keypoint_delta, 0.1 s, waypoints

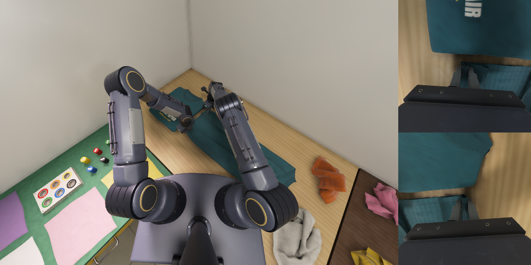R 66 768 619, -13 99 6, 68 4 73, 15. L -86 768 452, -7 99 13, 68 -5 73, 16. Base. Head 3 60. Camera 1544, 0 87 49, 100 0 0

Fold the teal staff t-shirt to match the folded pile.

R500504499504500504495500494 L501504502494500492505499504 B500500500 E501500
